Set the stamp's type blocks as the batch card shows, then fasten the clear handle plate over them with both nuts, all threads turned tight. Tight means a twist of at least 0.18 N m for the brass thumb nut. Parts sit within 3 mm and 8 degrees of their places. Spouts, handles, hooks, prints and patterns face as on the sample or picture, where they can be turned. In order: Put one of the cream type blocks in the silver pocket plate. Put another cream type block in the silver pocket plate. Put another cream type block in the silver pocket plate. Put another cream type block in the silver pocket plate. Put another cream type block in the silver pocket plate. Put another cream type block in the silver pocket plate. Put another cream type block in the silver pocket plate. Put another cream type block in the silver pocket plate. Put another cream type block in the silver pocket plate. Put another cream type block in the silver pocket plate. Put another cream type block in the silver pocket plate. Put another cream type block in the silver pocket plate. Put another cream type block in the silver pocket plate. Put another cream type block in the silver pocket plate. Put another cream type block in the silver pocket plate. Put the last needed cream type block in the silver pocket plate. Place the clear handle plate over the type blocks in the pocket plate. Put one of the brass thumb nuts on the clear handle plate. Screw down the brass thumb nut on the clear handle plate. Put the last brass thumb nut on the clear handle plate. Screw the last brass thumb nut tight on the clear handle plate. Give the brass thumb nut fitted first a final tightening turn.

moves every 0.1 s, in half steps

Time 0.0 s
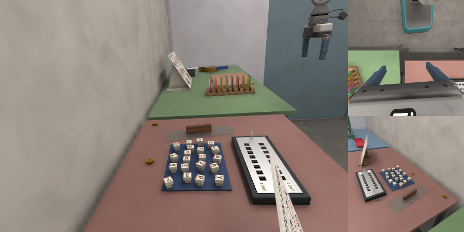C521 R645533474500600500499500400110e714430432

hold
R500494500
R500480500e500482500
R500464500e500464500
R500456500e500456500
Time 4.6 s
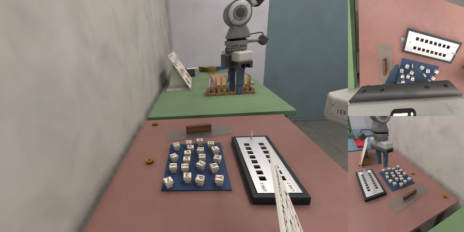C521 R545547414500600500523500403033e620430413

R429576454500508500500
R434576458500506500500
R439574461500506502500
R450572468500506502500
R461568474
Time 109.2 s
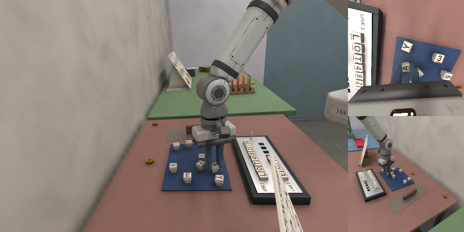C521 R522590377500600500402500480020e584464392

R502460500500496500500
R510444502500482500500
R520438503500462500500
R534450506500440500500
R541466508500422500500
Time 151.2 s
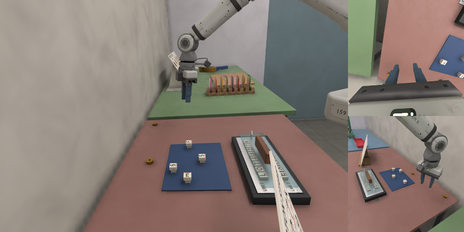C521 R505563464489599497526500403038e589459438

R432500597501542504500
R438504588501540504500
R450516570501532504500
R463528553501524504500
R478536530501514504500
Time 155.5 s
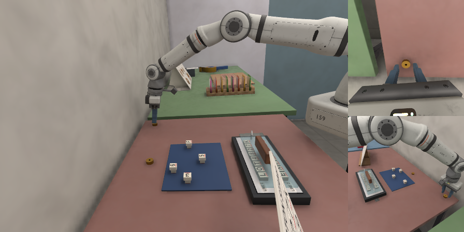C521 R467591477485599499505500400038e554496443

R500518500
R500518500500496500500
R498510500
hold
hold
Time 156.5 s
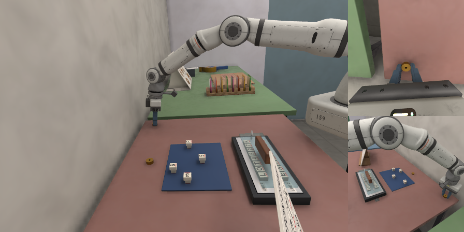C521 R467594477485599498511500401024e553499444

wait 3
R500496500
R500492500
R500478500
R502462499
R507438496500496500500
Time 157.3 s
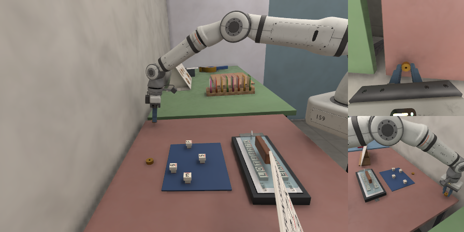C521 R467590477485599498511500401024e554495444

R515422489500488500500
R534418477500476500500
R556428462500462500500
R576454448500448500500
R591480439499438498500
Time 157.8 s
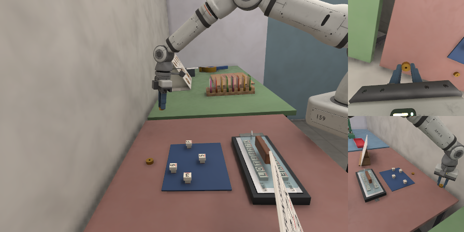C521 R481572467486599494543500410024e562471439

R600494433499432498500
R603498430500430500500
R605498429500428500500
R605498429500428498500
R604500428499428498500
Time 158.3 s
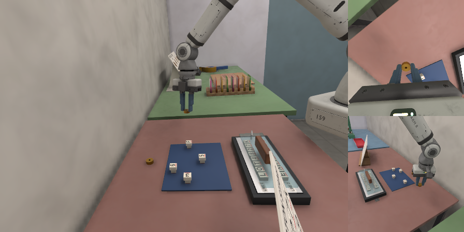C521 R509571448493599487589500455024e575451432

R604500428499428498500
R605498431500428500500
R605498431500428500500
R604498428500428498500
R603500430500428498500
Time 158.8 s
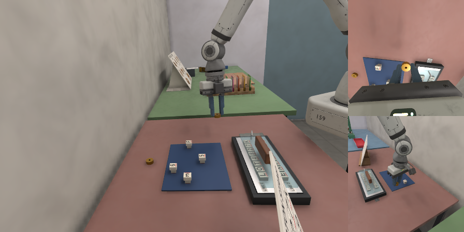C521 R537571429503599486598500520024e586439423

R601500432498430500500
R596500434498434500500
R583504444500442498500
R569512453500452498500
R547520468498468500500
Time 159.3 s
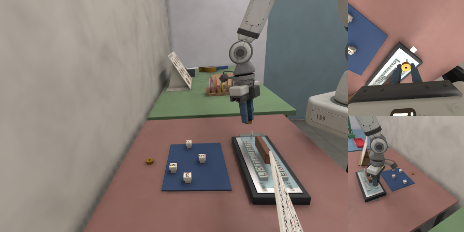C521 R560573414510599489574500568024e594432414

R527524484498482500500
R512520495
R502512499500498500500
hold
hold
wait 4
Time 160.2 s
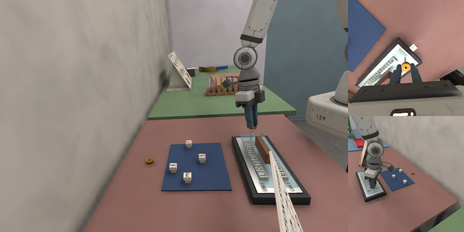C521 R562577413511599489570500571024e591434413

hold
R498508500
R496516499
R496520499
R498518500
R502518500
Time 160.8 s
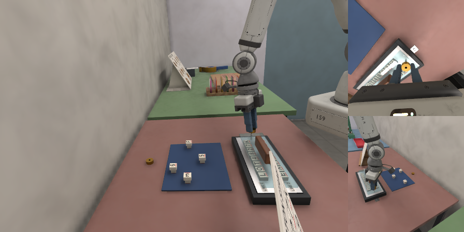C521 R561581413511599489570500571024e587436414

R502518500
hold
hold
R500502500
hold
R500502500502500500514
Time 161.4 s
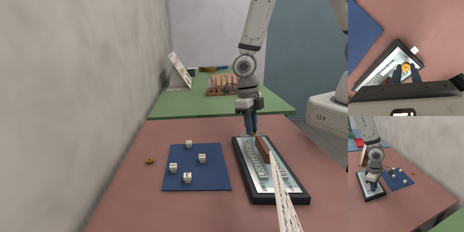C521 R562583413511599489570500571024e585438414

hold
hold
hold
R500498500500498502500
R500492500504490507500
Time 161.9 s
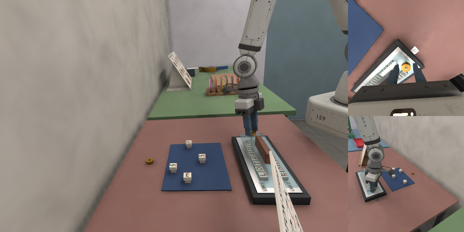C521 R562583413510599490570500572038e585438414

R498484500509480513500
R500480498513474515500
R500482500513476515500
R500490500508486508500
R500496500501494502500
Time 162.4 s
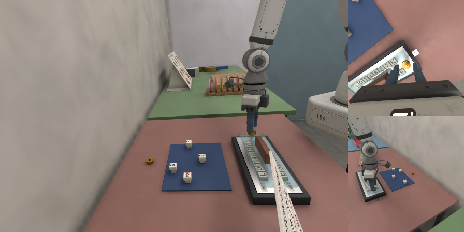C521 R562579413500600500556500583038e592433410

hold
hold
hold
hold
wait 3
R500502500
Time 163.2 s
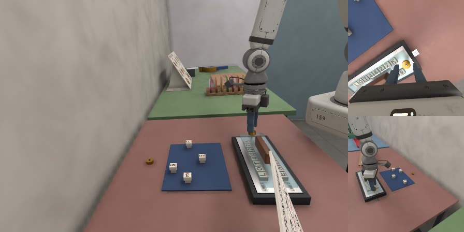C521 R562579413500600500555500584038e592433410

hold
hold
hold
R500500500500488500500
R500504500500478500500
R500508500500472500500
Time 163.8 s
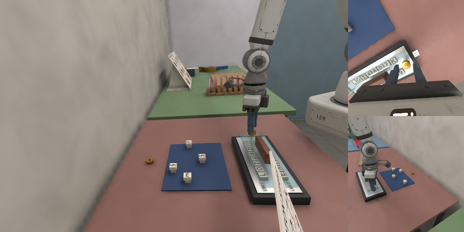C521 R562580413500600500548500588038e591433410

R502512500500470500500
R502516500500480500500
R502518500
hold
R500504500
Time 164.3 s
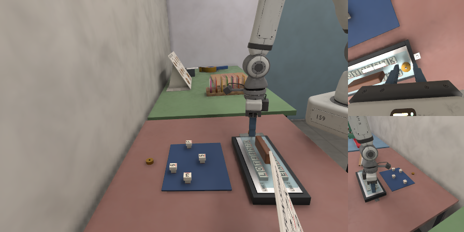C521 R562583413500600500535500594038e587436410

hold
R500500500500500500462
hold
hold
hold
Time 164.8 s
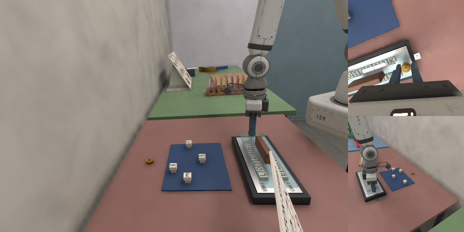C521 R562584413500600500535500594026e587436410

hold
hold
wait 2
R500500500500516500500
R500502500500538500500
R500502500500568500500
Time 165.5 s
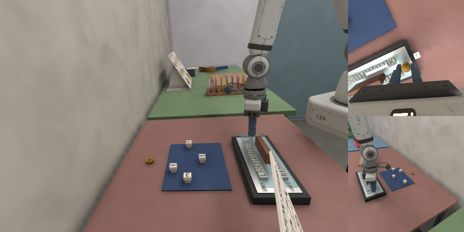C521 R562584413500600500547500588025e587436410

R500502500500592500500
R500502500500602500500
R500502500500606500500
R500502500500606500500
R500502500500606500500
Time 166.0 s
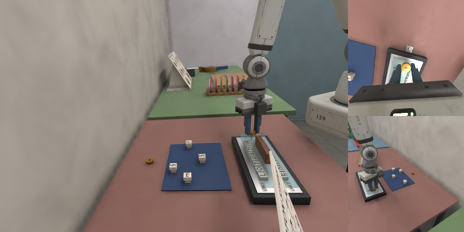C521 R562584413500600500597500526025e587436410

R500502500500606500500
R500502500500606500500
R500502500500606500500
R500502500500608500500
R500502500498608500500
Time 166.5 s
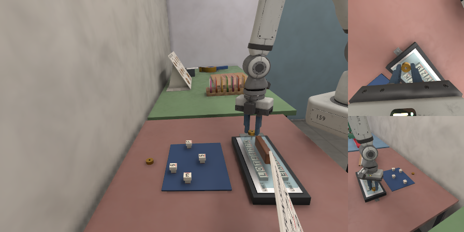C521 R562584413500600500569500427025e587436410

R500502500498606500500
R500502500500606500500
R500502500500606500500
R500502500498606500500
R500502500498606500500
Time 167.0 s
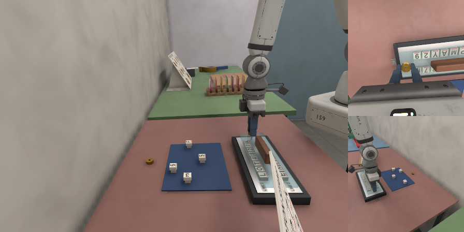C521 R562584413500600500478500402025e587436410

R500502500500606500500
R500502500500606500500
R500502500498606500500
R500502500498608500500
R500502500500608500500
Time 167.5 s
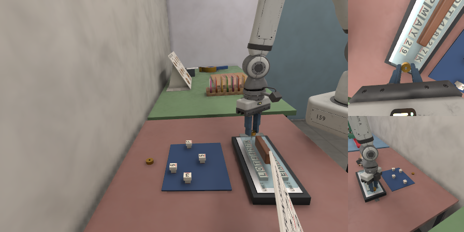C521 R562584413500600500407500464025e587436410

R500500500500606500500
R500500500500606500500
R500500500500606500500
R500500500500606500500
R500500500500606500500
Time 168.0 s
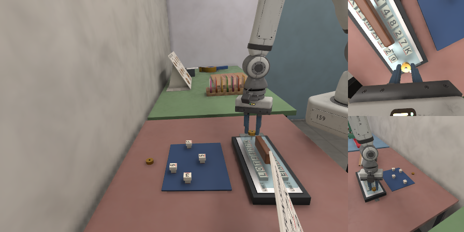C521 R562584413500600500418500557025e587436410

R500500500500604500500
R500500500500600500510
R500500500500578500508
R500500500500552500500
R500500500500526500500
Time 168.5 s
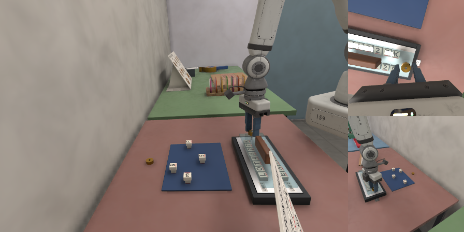C521 R562584413500600500482500598035e587436410

hold
hold
hold
hold
R500498500500484500500
R500496500500462500500
